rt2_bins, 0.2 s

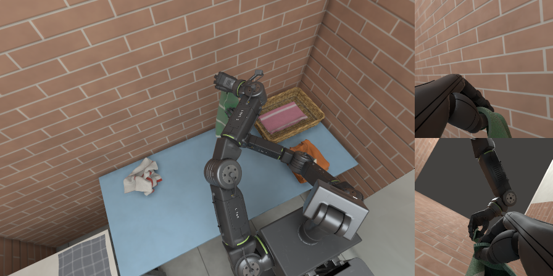R 634 -14 465, 76 28 59, -60 -5 80, 0, tips 11 34 105, 18 41 105, 4 43 106, -11 38 102, -23 40 92. L 679 -10 639, 75 -11 -65, -51 -72 -47, 0, tips 11 -29 105, 18 -39 104, 6 -42 107, -10 -38 102, -24 -40 92. Base. Camera 41 291 1328, 50 -16 -85, -42 -91 -7

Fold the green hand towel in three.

0 125 116 129 127 150 130 255 128 128 128 128 128 128 128 128 128 128 128 128 128 128 128 127 141 123 147 128 116 255 128 128 128 128 128 128 128 128 128 128 128 128 128 128 128 128 128 128
